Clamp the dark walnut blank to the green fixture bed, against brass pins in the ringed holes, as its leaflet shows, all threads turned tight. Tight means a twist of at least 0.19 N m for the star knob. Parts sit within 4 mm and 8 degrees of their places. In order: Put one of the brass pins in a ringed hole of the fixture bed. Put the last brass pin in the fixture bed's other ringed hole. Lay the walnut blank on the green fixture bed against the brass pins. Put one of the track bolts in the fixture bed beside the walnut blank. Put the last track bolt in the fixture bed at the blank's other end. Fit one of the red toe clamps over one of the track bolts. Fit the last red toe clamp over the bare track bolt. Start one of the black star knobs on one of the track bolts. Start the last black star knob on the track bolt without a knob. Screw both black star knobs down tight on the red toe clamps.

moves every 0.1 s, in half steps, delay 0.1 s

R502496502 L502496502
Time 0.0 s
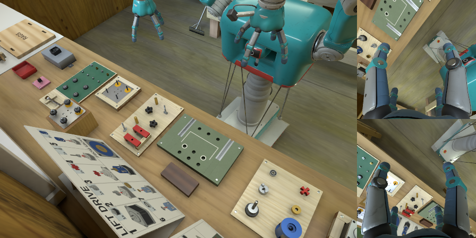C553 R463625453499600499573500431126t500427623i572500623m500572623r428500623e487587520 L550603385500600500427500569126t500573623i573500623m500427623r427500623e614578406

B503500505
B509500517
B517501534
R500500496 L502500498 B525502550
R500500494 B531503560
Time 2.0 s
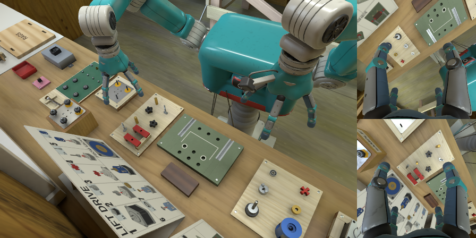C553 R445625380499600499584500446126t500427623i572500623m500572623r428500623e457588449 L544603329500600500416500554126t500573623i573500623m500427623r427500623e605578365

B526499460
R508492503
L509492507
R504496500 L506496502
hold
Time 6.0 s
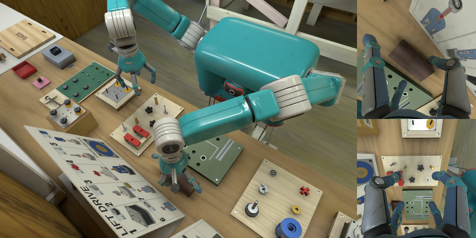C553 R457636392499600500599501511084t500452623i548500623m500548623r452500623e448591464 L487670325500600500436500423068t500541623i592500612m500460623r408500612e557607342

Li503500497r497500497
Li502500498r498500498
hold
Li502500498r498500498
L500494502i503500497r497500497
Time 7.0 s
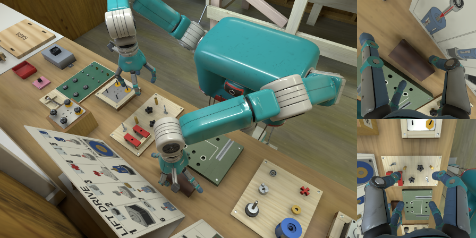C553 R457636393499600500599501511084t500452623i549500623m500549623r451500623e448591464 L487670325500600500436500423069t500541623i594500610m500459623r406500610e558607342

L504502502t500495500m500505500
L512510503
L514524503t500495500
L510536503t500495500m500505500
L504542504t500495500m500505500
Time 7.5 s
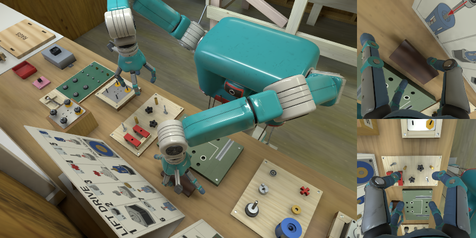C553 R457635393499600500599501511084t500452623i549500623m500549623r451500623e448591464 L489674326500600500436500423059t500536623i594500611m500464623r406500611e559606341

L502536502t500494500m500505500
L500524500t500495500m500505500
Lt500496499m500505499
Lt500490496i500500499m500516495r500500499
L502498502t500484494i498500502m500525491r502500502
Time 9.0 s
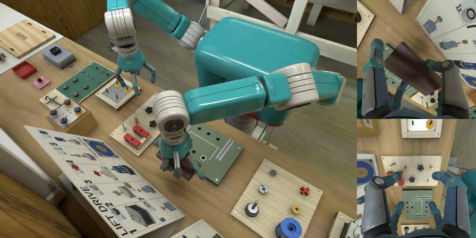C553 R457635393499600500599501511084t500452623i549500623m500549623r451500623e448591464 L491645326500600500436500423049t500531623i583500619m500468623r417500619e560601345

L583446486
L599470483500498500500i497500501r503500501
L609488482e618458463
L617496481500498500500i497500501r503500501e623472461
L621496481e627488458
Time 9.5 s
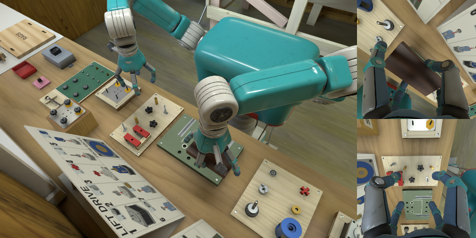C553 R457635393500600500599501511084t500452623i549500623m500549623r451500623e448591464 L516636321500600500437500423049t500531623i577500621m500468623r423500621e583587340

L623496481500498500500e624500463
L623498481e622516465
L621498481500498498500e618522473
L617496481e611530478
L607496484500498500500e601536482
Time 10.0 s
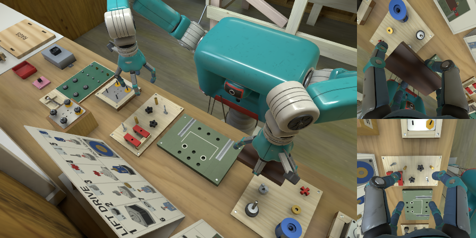C553 R457635392500600500599501511084t500452623i549500623m500549623r451500623e448591464 L548636315500600500438500421049t500531623i576500621m500468623r424500621e616588331

L585498486
L557498490
L530496496
L512496499
hold
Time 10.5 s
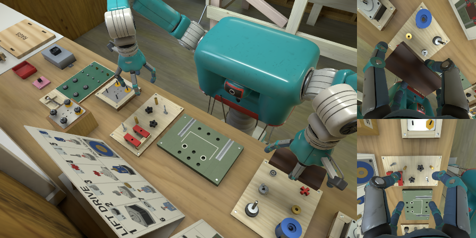C553 R457635393499600500599501511084t500452623i549500623m500549623r451500623e448590464 L565636312499600500439500421049t500531623i576500621m500468623r424500621e635595329

L500498502
hold
R500502500t500508500i491500500m500491500r509500500
R496512498t500512500i488500500m500488500r512500500
R489530493t500512500i488500500m500488500r512500500
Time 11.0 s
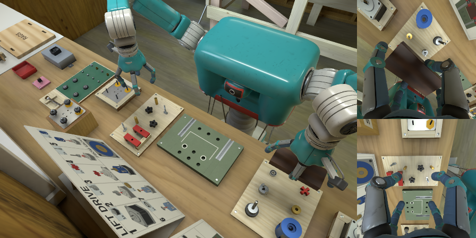C553 R456636392499600500599501511076t500456623i545500623m500545623r455500623e448591464 L565636312500600500439500421049t500531623i576500621m500468623r424500621e635595329

R483552485t500512500i488500500m500488500r512500500
R476572478t500512500i488500500m500488500r512500500e485520481
R470586474t500510500i488500500m500488500r512500500e484524475
R470586474500498500500t500507498i491500498m500491498r509500498e482528473
R474578478t500503500i498500500m500498500r502500500e482528473
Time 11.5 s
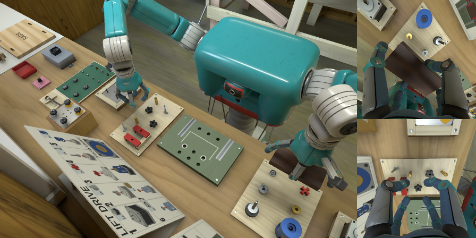C553 R450654387499600500599500511040t500474623i527500623m500527623r473500623e444595459 L565636312500600500439500421049t500531623i576500621m500468623r424500621e635595329

R483562485t500505498i494500498m500494498r506500498e487522481
R492540495t500511496i484500494m500484494r516500494e491514491
R498520498t500501500i497500500m500497500r503500500e496508496
Rt500496502i505500502m500505502r495500502e498504498 L502496502
hold
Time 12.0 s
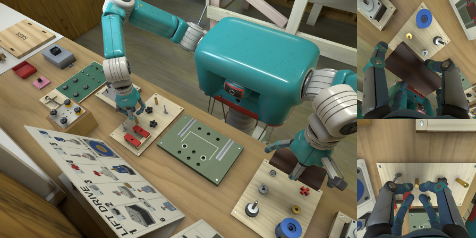C553 R447667384499600500599500512023t500481621i517500620m500517620r483500620e441600455 L565636312500600500439500421049t500531623i576500621m500468623r424500621e635595329

Ri505500502m500505502r495500502
hold
R502502502t500504500i496500500m500496500r504500500
R502508502i495500500m500495500r505500500
R502518502500502498500t500504500i495500500m500495500r505500500
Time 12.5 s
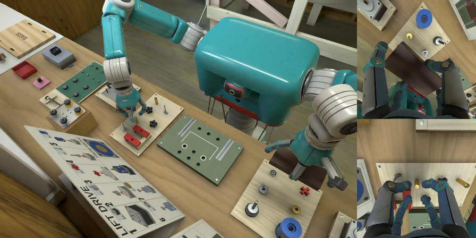C553 R447667384499600500599501512030t500478623i522500623m500522623r478500623e441601455 L565636312500600500439500421049t500531623i576500621m500468623r424500621e635595329

R502526502t500504500i495500500m500495500r505500500
R500528502t500504500i495500500m500495500r505500500
R502522502t500504500i495500500m500495500r505500500e498502498
R502512502t500504500i495500500m500495500r505500500
R502502502t500504500i495500500m500495500r505500500
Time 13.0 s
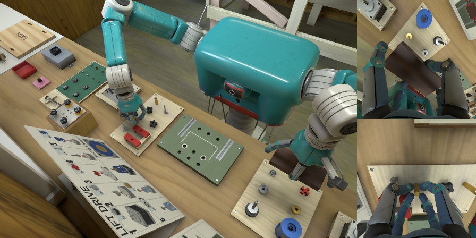C553 R447674384500600500599500512017t500485623i515500623m500515623r485500623e440603454 L565636312500600500439500421049t500531623i576500621m500468623r424500621e635595329

Rt500504500i495500500m500495500r505500500
Rt500504500i495500500m500495500r505500500
Rt500505500i494500500m500494500r506500500
Rt500503498i494500497m500494497r506500497
R502490500t500508495i487500492m500487492r513500492
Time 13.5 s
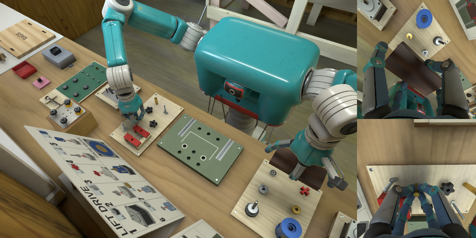C553 R447674384500600500599500512009t500489624i511500625m500511625r489500625e440603454 L565636312500600500439500421049t500531623i576500621m500468623r424500621e635595329

R502478500t500512491i480500486m500481486r520500486
R512462493t500512492m500481487
R529454484
R548462470m500482489e524478470
R563478457e531480454
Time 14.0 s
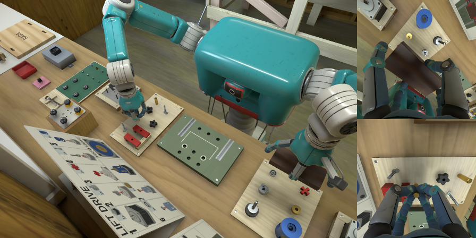C553 R451667381500600500599500511006t500490622i510500623m500510623r490500623e441601453 L565636312500600500439500421049t500531623i576500621m500468623r424500621e635595329

R578490448t500511494e535484437
R594496437e543488425
R601496432e552490418
R605498430e560496415
R605496430e566500417
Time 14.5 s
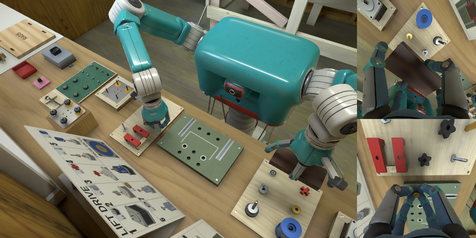C553 R474665365500600500599500512006t500490622i510500623m500510623r490500623e452596435 L565636312500600500439500421049t500531623i576500621m500468623r424500621e635595329

R605498430e570506421
R601496432e573512424
R596496437e573518432
R580500446e566520445
R563504459
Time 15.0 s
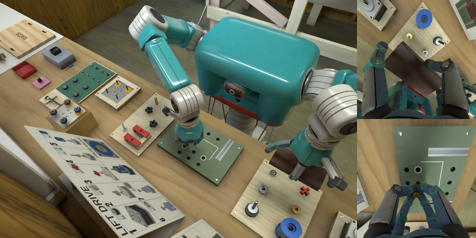C553 R501665347501600500599499512006t500490622i510500623m500510623r490500623e472599414 L565636312500600500439500421049t500531623i576500621m500468623r424500621e635595329

R540510475
R521520488
R508520495
hold
hold
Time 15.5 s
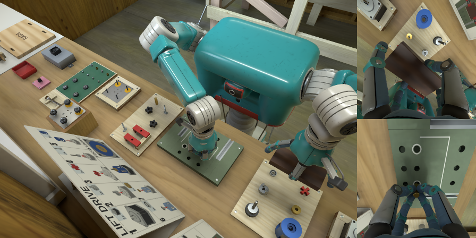C553 R509670342501600500599499511006t500490622i510500623m500510623r490500623e479603407 L565636312500600500439500421049t500531623i576500621m500468623r424500621e635595329

hold
hold
hold
R500496500
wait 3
R504502504
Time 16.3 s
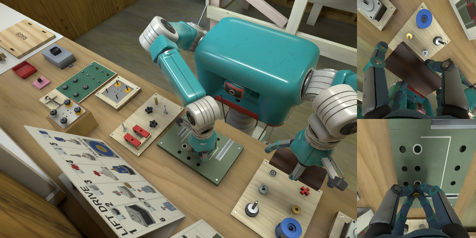C553 R509669341501600500599499512006t500490622i510500623m500510623r490500623e479603407 L565636312500600500439500421049t500531623i576500621m500468623r424500621e635595329

R506504504
R504506502
R502508502
R502508502
R500506502
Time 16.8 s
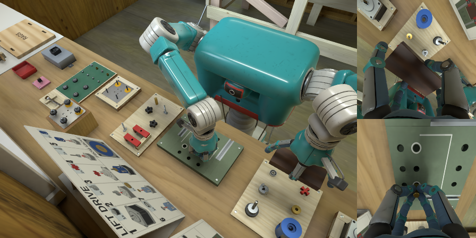C553 R509672342501600500599499512006t500490622i510500623m500510623r490500623e479604406 L565636312500600500439500421049t500531623i576500621m500468623r424500621e635595329

R500502502
hold
hold
R502502502
R502506502
R500510502
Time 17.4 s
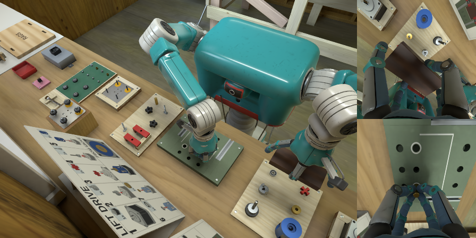C553 R509673342501600500599499512006t500490622i510500623m500510623r490500623e479605406 L565636312500600500439500421049t500531623i576500621m500468623r424500621e635595329

R500508502
Re506496500
hold
R502496500
hold
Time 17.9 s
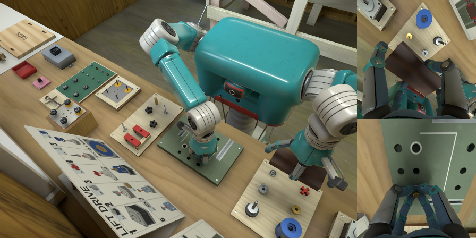C553 R509675342501600500599499512006t500490622i510500623m500510623r490500623e479605406 L565636312500600500439500421049t500531623i576500621m500468623r424500621e635595329

Rt500508495i485499491m500487492r515499491
Rt500503499i495500498m500495498r505500498
R500496502t500499500i501500500m500501500r499500500
Rt500498500i502500500m500502500r498500500
R500494502t500497499i503500499m500503499r497500499
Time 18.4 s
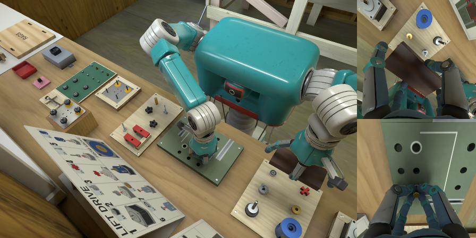C553 R509675342501600500599499512009t500489623i511500624m500511623r489500624e480605406 L565636312500600500439500421049t500531623i576500621m500468623r424500621e635595329

R500482502t500496499i504500499m500504499r496500499
R498468506t500489500i512500500m500512500r488500500
R490454521t500491501
R477448540t500493501
R462462559e458460553
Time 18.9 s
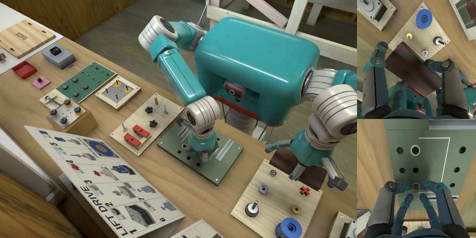C553 R508669343501600500599499512028t500479622i521500623m500520623r480500623e478602408 L565636312500600500439500421049t500531623i576500621m500468623r424500621e635595329

R451482574e447462564
R441494591e436468577
R433496603e431472591
R432496607e431480599
R432496609e435488603
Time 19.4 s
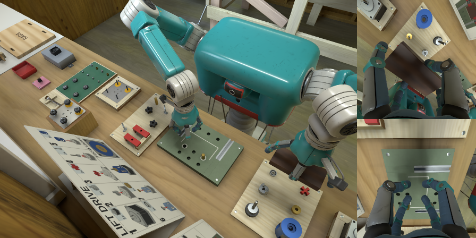C553 R494665364501600499599499512035t500476623i524500623m500524623r476500623e463593427 L565636312500600500439500421049t500531623i576500621m500468623r424500621e635595329

R430498609e440496609
R430498608e444506612
R432498605e450516616
R435498601e458524613
R448498584e469528597
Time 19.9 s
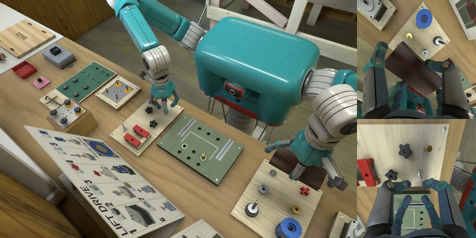C553 R475665393501600499599499512035t500476623i524500623m500524623r476500623e447593457 L565636312500600500439500421049t500531623i576500621m500468623r424500621e635595329

R462500561e481524572
R477508536
R487512519
R495508508
hold
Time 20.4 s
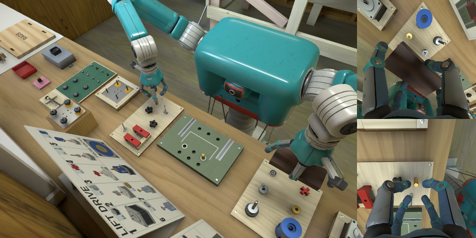C553 R466667407501600500599499512035t500476623i524500623m500524623r476500623e441598474 L565636312500600500439500421049t500531623i576500621m500468623r424500621e635595329

hold
hold
R500512500t500505500i495500500m500495500r505500500
R500524500
R500530500t500505500i495500500r505500500
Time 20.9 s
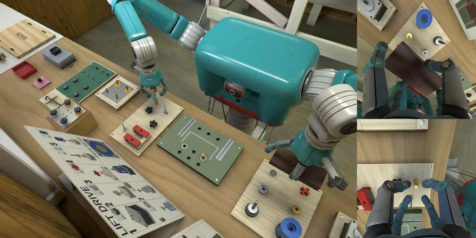C553 R465668408501600500599500512033t500477623i524500623m500523623r477500623e441599474 L565636312500600500439500421049t500531623i576500621m500468623r424500621e635595329

R500528500500500502500t500505500i495500500m500495500r505500500
R500516502t500505500i495500500m500495500r505500500
Rt500505500i495500500m500495500r505500500
Rt500505500i494500500m500495500r506500500
Rt500505500i494500500m500495500r506500500
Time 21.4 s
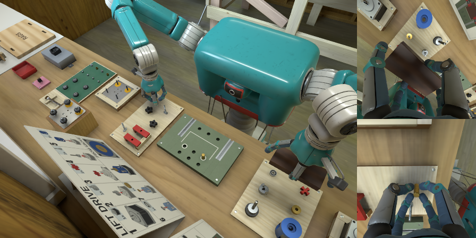C553 R465674407500600500599500512017t500485623i516500623m500516623r484500623e440600472 L565636312500600500439500421049t500531623i576500621m500468623r424500621e635595329

R502498500t500505500i494500500m500495500r506500500
Rt500505500i494500500m500495500r506500500
Rt500501500i497500499m500498499r503500499
R500496502t500506496i490500494m500490494r510500494
R500486502t500511493i483500489m500483490r517500489
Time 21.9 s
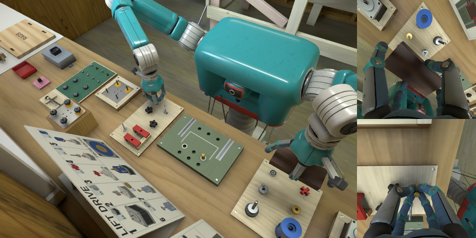C553 R465674407500600500599500512009t500490624i511500625m500512624r489500625e440600472 L565636312500600500439500421049t500531623i576500621m500468623r424500621e635595329

R502470500t500513491i480500486m500480487r521500486
R507450491r520500487e512482499
R512438479t500512493i481500488e517474489
R523446460m500481488e521470464
R532464441e524472440
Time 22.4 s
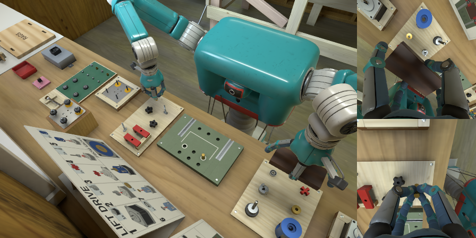C553 R466665405500600500599500512006t500491622i510500623m500511623r490500623e442597472 L565636312500600500439500421049t500531623i576500621m500468623r424500621e635595329

R541482425e528474418
R546494414e533480405
R551498406e538486397
R555498400e544494394
R557498398e548502396
